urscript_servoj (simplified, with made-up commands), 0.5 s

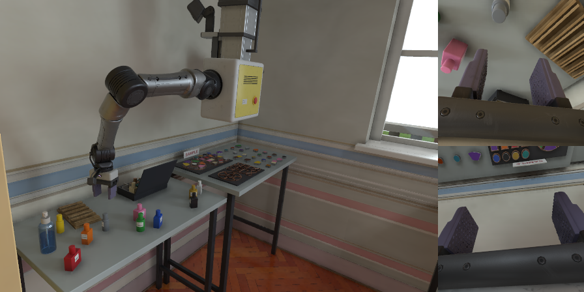R joints 121 74 -84 140 -57 105 -109, 281 -300 1420, 0 0 -100, 0 100 0, 94. L joints 23 93 -77 106 73 -38 -49, 240 566 973, 0 0 -100, 95 32 0, 54. Torso joints 561. Base. Camera -643 1210 1476, 48 -84 -26, -85 -52 7
right: servoj([2.1059, 1.2833, -1.4692, 2.4353, -0.9885, 1.8359, -1.9002])
right: rq_move(0)
left: servoj([0.3981, 1.6167, -1.3450, 1.8472, 1.2720, -0.6581, -0.8622])
left: rq_move(107)
set_torso([0.561])
set_base([0.000, 0.000, 0.0000])

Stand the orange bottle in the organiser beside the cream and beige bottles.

right: servoj([2.1062, 1.2833, -1.4691, 2.4341, -0.9889, 1.8377, -1.9013])
left: servoj([0.3245, 1.6070, -1.4224, 1.5185, 1.7435, -0.4840, -1.2895])
set_base([0.000, 0.000, -0.0001])
